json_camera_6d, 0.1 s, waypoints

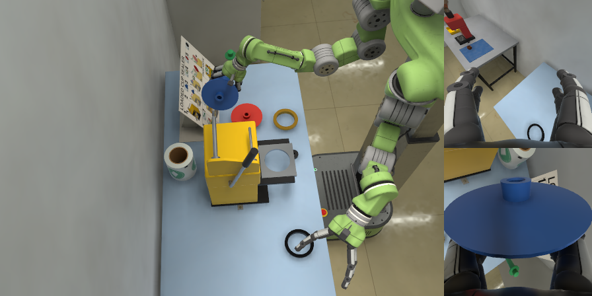R 0 -255 1682, -42 41 81, -87 -42 -25, 66, tips 19 -41 146, 18 41 146, -18 41 146, -18 -40 146. L 273 311 1106, -50 83 25, -74 -56 37, 126, tips 18 74 147, 18 -74 147, -18 -74 147, -18 74 147. Base. Camera 1667, -7 -48 -87
{"right": {"position": [0.000, -0.255, 1.682], "rotation": [-0.235, 0.810, -0.538, -0.874, -0.418, -0.247], "gripper": 0.066, "thumb": [0.019, -0.041, 0.146], "index": [0.018, 0.041, 0.146], "middle": [-0.018, 0.041, 0.146], "ring": [-0.018, -0.040, 0.146]}, "left": {"position": [0.273, 0.311, 1.106], "rotation": [-0.448, 0.005, -0.894, -0.743, -0.559, 0.369], "gripper": 0.126, "thumb": [0.018, 0.074, 0.147], "index": [0.018, -0.074, 0.147], "middle": [-0.018, -0.074, 0.147], "ring": [-0.018, 0.074, 0.147]}, "base": [0.000, 0.000, 0.000]}

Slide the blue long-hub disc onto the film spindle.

{"right": {"position": [-0.019, -0.247, 1.634], "rotation": [-0.134, 0.909, -0.394, -0.931, -0.252, -0.265], "gripper": 0.051, "thumb": [0.018, -0.006, 0.136], "index": [0.018, -0.012, 0.125], "middle": [-0.018, -0.013, 0.125], "ring": [-0.018, 0.013, 0.123]}, "left": {"position": [0.274, 0.311, 1.105], "rotation": [-0.442, 0.004, -0.897, -0.743, -0.562, 0.363], "gripper": 0.126, "thumb": [0.018, 0.074, 0.147], "index": [0.018, -0.074, 0.147], "middle": [-0.018, -0.074, 0.147], "ring": [-0.018, 0.074, 0.147]}, "base": [0.000, 0.000, 0.000]}
